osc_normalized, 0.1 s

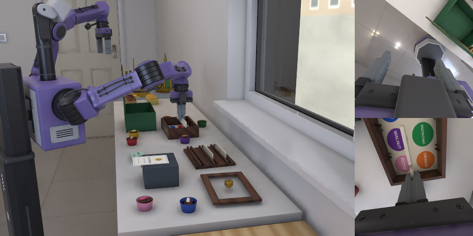R 568 -192 92, -1 -1 -100, 93 -38 -1, 4. L 441 333 370, 0 0 -100, 0 -100 0, 94. Base. Camera -341 -1511 509, 54 80 -25, 83 -56 -2

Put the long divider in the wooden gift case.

[0.035, 0.081, -0.005, 0.000, 0.000, 0.000, 1.00, 0.000, 0.000, 0.000, 0.000, 0.000, 0.000, -1.00, 0.000, 0.000, 0.000]
